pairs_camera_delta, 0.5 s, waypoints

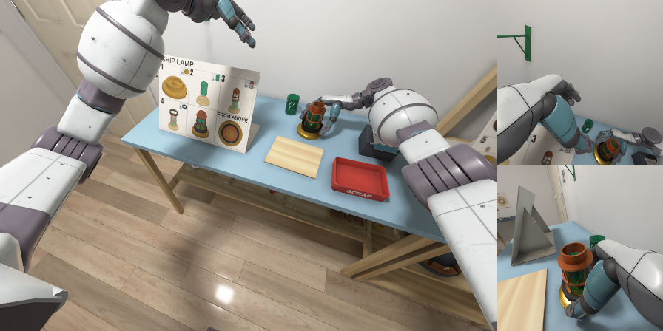R 281 -183 819, -55 72 42, -55 -69 47, 93, tips 22 1 153, 34 115 155, 9 115 154. L 2 -393 563, 77 38 52, 3 78 -62, 95, tips 21 0 153, 29 -115 155, 6 -115 155. Base. Camera 569, 0 -62 -78

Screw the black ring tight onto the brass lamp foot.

R: position x=+1 y=+1 z=+1 rotation rx=+0.0 ry=+2.5 rz=+3.1 grip=-25 thumb thumb_x=+0 thumb_y=+19 thumb_z=+0 index index_x=+0 index_y=-12 index_z=+0 middle middle_x=+0 middle_y=-11 middle_z=+0 | L: position x=+0 y=+0 z=+0 grip=-1 thumb thumb_x=+0 thumb_y=-1 thumb_z=+0 index index_x=+0 index_y=+1 index_z=+0 middle middle_x=+0 middle_y=+1 middle_z=+0 | base forward=+0 left=+0 turn_left=+0.0
